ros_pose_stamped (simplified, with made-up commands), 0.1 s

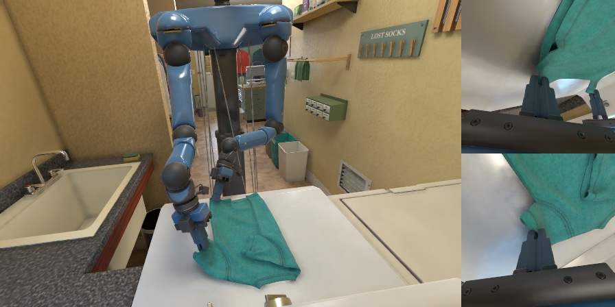R 647 -165 993, 18 21 -96, 31 91 26, 4. L 399 -119 974, 55 -37 -75, 83 37 43, 4. Base. Camera 1113 -103 1478, -91 7 -40, 11 99 -7
right_pose: {position: {x: 0.6474, y: -0.1650, z: 0.9930}, orientation: {x: 0.168, y: 0.975, z: 0.122, w: 0.073}}
right_gripper: {position: 0.0035}
left_pose: {position: {x: 0.3991, y: -0.1191, z: 0.9740}, orientation: {x: 0.562, y: 0.748, z: 0.019, w: 0.354}}
left_gripper: {position: 0.0038}
base: {forward: 0.0000, left: 0.0000, turn_left: 0.000}

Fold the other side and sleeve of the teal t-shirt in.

right_pose: {position: {x: 0.6464, y: -0.1557, z: 1.0025}, orientation: {x: 0.148, y: 0.978, z: 0.116, w: 0.089}}
right_gripper: {position: 0.0019}
left_pose: {position: {x: 0.3983, y: -0.1164, z: 0.9766}, orientation: {x: 0.515, y: 0.762, z: -0.014, w: 0.392}}
left_gripper: {position: 0.0007}
base: {forward: -0.0001, left: 0.0000, turn_left: 0.000}
